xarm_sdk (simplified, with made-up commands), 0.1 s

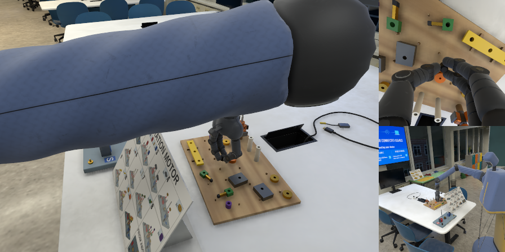R 770 -465 62, 2 4 -100, 35 94 4, 3, tips 0 -14 176, 15 10 177, -15 13 178. Base. Camera 123 -710 650, 71 42 -56, 51 -86 -1
arm.set_servo_cartesian([770.3, -465.3, 61.8, 177.6, 0.4, 159.5])
arm.set_gripper_position(17)
arm.move_thumb(0.0, -13.7, 175.7)
arm.move_index(15.2, 10.3, 177.3)
arm.move_middle(-15.2, 13.2, 177.9)
base.move(0.0, 0.0, 0.0)

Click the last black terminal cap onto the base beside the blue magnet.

arm.set_servo_cartesian([778.0, -436.4, 92.3, 177.6, 0.3, 159.5])
arm.set_gripper_position(0)
arm.move_thumb(0.0, -4.5, 171.9)
arm.move_index(15.2, 4.6, 175.1)
arm.move_middle(-15.2, 4.1, 174.1)
base.move(0.0, -0.1, 0.0)
